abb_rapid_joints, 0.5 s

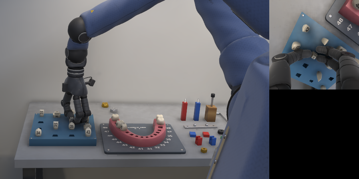R joints -38 135 14 103 -50 25 -12, 718 -550 831, 1 0 -100, -83 56 -1, 12, tips 0 -19 158, 15 14 159, -15 17 160. Torso joints 510. Base. Camera 94 777 1420, 27 -92 -30, -95 -31 7
MoveAbsJ [-38.0,135.1,14.1,103.1,-50.1,25.3,-12.1], vmax, fine, tool0;
g_MoveTo 12.1;
Set_thumb [0.0,-18.7,158.4];
Set_index [15.2,14.4,158.9];
Set_middle [-15.2,17.5,160.3];
Set_torso [509.9];
Set_base [0.0,0.0,0.0];

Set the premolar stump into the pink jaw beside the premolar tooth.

MoveAbsJ [-37.4,135.3,14.1,103.1,-50.5,25.8,-12.1], vmax, fine, tool0;
g_MoveTo 0.0;
Set_thumb [0.0,-16.1,157.3];
Set_index [15.2,13.7,159.0];
Set_middle [-15.2,13.4,159.2];
